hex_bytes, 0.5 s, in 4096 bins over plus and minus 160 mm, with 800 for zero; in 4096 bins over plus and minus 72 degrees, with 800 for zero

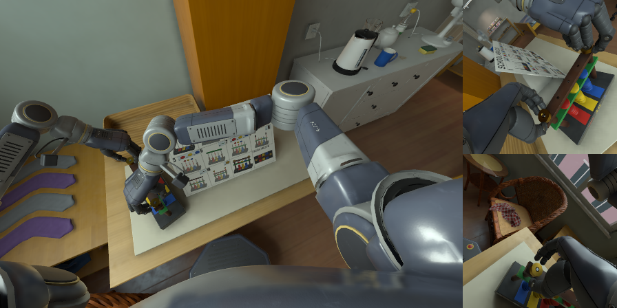R -225 498 149, 0 100 0, -75 0 -66, 34, tips 15 22 125, 24 71 126, 7 71 125, -10 40 66, -22 39 60. L -347 500 295, 0 100 0, -97 0 -23, 20, tips 10 -28 124, 23 -65 125, 5 -61 125, -10 -42 56, -22 -42 51. Base. Head -11 57. Camera 689, 0 84 54, 100 0 0

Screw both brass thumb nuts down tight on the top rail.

8048027FE800800800A3E8008008008008008008008008008008008008008008008017FB7FC7FB80239CA0A8218578028007B980180A76B8017FF80784080181483B7FD800801800800
